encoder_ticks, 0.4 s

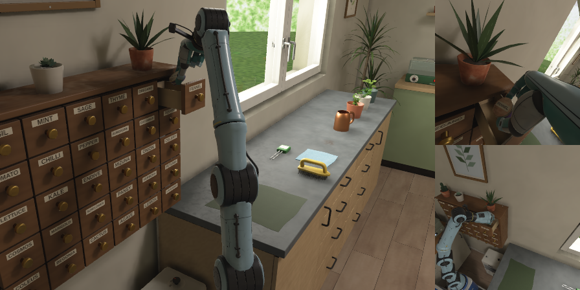R joints 41 9 -3 31 6 90 18, 675 -296 601, 38 2 -92, 60 -77 23, 29, tips 18 24 148, 18 87 149, 7 54 74, -12 51 67, -26 50 60. Camera -91 712 886, 48 -79 -39, -85 -53 3
2514,2153,2010,2404,2113,3073,2255,29,18,24,148,18,87,149,7,54,74,-12,51,67,-26,50,60

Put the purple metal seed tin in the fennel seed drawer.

2497,2208,1996,2366,2095,3181,2179,14,19,37,145,19,73,146,7,53,75,-12,51,66,-26,50,60
